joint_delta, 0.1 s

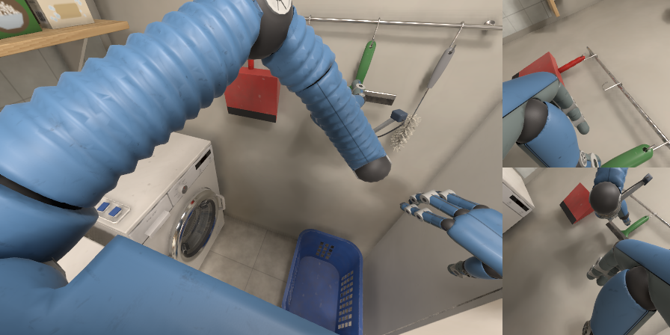R joints 154 76 -10 139 -38 26 -83, 534 -323 144, 56 7 -82, 56 69 45, 154, tips 26 -17 196, 37 167 198, 7 168 200, -22 168 194. L joints 112 -13 39 87 40 107 53, 829 -2 404, 97 -12 20, -12 -99 -5, 25, tips 27 -39 198, 28 -110 200, 11 -69 114, -18 -64 105. Torso joints 338. Camera 97 24 657, 68 28 -68, 37 -93 -1

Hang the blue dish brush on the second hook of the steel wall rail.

R499500501500501501499500t500500500i500500500r500500500 L535571492642522518542500t500500500i501500500m500500504r500500500
